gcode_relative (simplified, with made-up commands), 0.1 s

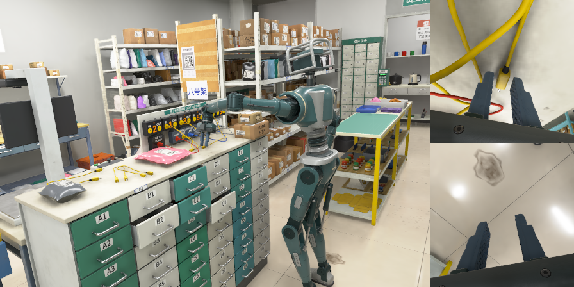R 93 -379 584, -1 -1 -100, 44 90 -1, 34. L 474 457 1069, -7 38 -92, -99 -14 2, 23. Base. Camera -747 1786 1515, 63 -74 -24, -77 -64 -6

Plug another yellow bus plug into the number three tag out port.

T2 G91 G1 X0.5 Y0.4 Z-1.1
